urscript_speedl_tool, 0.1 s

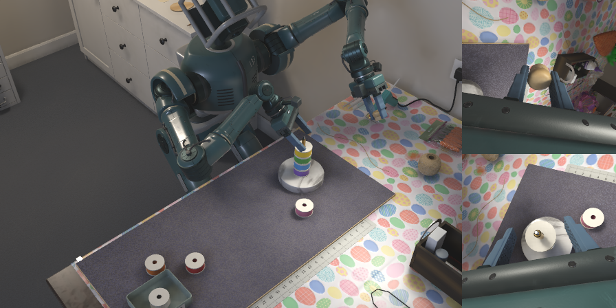R 196 1121 1291, 64 74 -21, -31 0 -95, 76. L 426 1065 1332, 37 79 -48, 49 -61 -63, 32. Base. Camera 1306, -2 67 74, 100 3 0

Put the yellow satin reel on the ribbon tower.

speedl(in_tool([0.118, 0.080, -0.101, -0.14, -0.04, 0.13]), a=5) # right
rq_move(78) # right
speedl(in_tool([0.000, 0.000, 0.000, 0.00, 0.00, 0.00]), a=5) # left
rq_move(206) # left
set_base([0.000, 0.000, 0.00])
